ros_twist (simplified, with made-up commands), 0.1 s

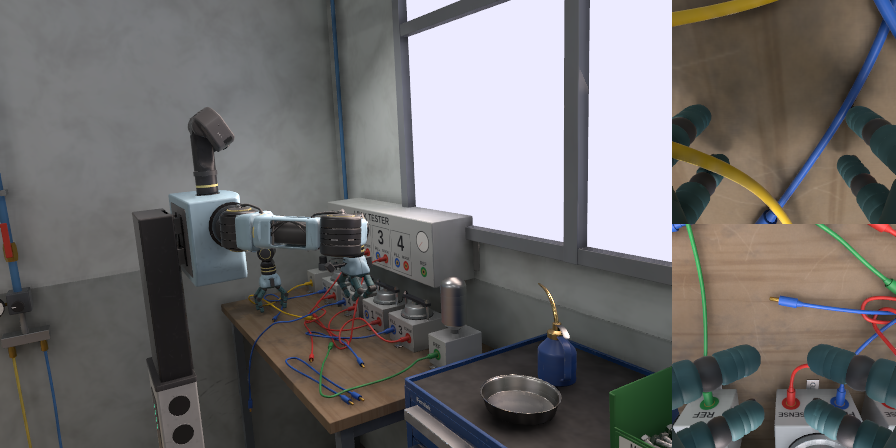R 399 -200 201, -1 0 -100, 0 100 0, 23, tips 18 -20 109, 19 20 109, -19 20 109, -19 -20 109. L 341 419 26, 0 0 -100, 100 -8 0, 83, tips 18 46 131, 19 -53 130, -19 -45 131, -19 45 131. Base. Camera -250 -1458 674, 42 89 -17, 89 -44 -7

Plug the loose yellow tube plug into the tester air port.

right_twist: {linear: {x: 0.000, y: 0.000, z: 0.000}, angular: {x: 0.00, y: 0.00, z: 0.00}}
right_gripper: {position: 0.023}
right_thumb: {thumb_x: 0.000, thumb_y: 0.000, thumb_z: 0.000}
right_index: {index_x: 0.000, index_y: 0.000, index_z: 0.000}
right_middle: {middle_x: 0.000, middle_y: 0.000, middle_z: 0.000}
right_ring: {ring_x: 0.000, ring_y: 0.000, ring_z: 0.000}
left_twist: {linear: {x: 0.005, y: -0.003, z: 0.029}, angular: {x: 0.00, y: 0.00, z: 0.00}}
left_gripper: {position: 0.082}
left_thumb: {thumb_x: 0.000, thumb_y: 0.000, thumb_z: 0.000}
left_index: {index_x: 0.000, index_y: 0.018, index_z: -0.001}
left_middle: {middle_x: 0.000, middle_y: 0.000, middle_z: 0.000}
left_ring: {ring_x: 0.000, ring_y: 0.000, ring_z: 0.000}
cmd_vel: {linear: {x: 0.000, y: 0.000}, angular: {z: 0.00}}
